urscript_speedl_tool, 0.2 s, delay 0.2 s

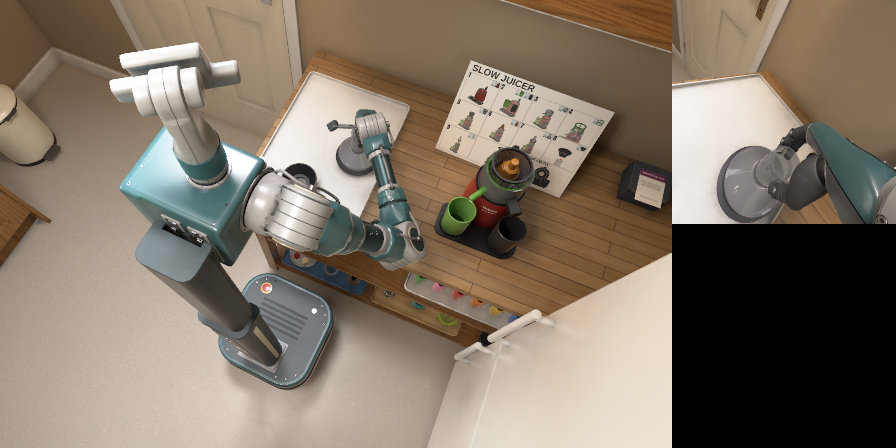R 74 1216 799, -4 100 -1, 5 1 100, 41, tips 15 18 125, 26 75 125, 7 74 125, -10 40 60, -21 40 55. Base. Camera 2151, 0 92 39, 100 0 0

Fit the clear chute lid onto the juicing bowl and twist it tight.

speedl(in_tool([-0.005, -0.005, -0.081, 0.00, 0.00, 0.00]), a=5)
rq_move(184)
set_thumb([-0.001, -0.045, 0.025])
set_index([0.001, 0.025, 0.010])
set_middle([0.000, 0.024, 0.010])
set_ring([0.000, 0.004, -0.006])
set_little([0.000, 0.000, 0.000])
set_base([0.000, 0.000, 0.00])
